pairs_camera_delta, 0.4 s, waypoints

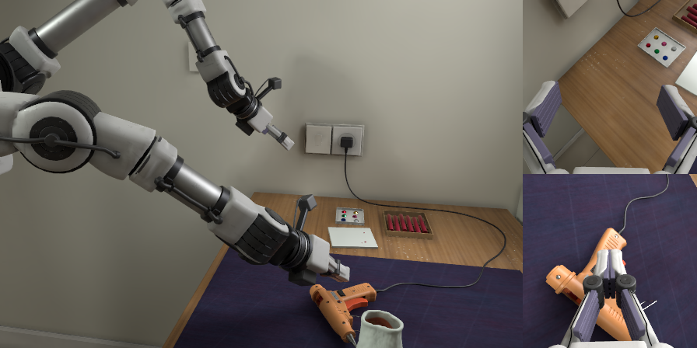R 144 180 826, 67 41 62, 73 -22 -64, 0. L 44 -92 1172, 56 46 69, 53 44 -73, 96. Camera 492, 0 -95 -30

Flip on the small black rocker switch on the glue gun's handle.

R: position x=+4 y=+23 z=+12 rotation rx=+0.1 ry=+0.3 rz=-0.3 | L: position x=+0 y=+0 z=+0
